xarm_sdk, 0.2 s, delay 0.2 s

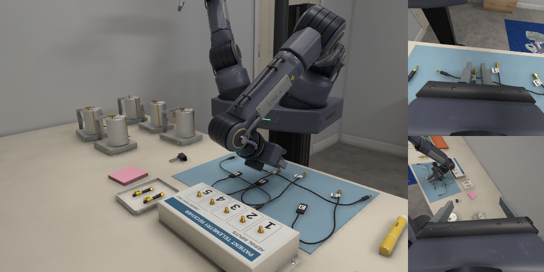R 388 -205 471, 68 43 -59, 71 -58 40, 110. L 426 234 30, -81 12 -57, 15 99 0, 20. Camera 1085 553 346, -72 -62 -32, -65 76 -4
right.set_servo_cartesian([387.9, -204.9, 470.5, 146.2, -44.5, 76.2])
right.set_gripper_position(850)
left.set_servo_cartesian([426.4, 233.6, 29.6, -179.9, -54.9, 171.3])
left.set_gripper_position(155)

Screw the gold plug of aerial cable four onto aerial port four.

right.set_servo_cartesian([387.9, -204.5, 470.6, 146.1, -44.5, 76.3])
left.set_servo_cartesian([425.9, 236.2, 21.3, -160.4, -53.1, 155.4])
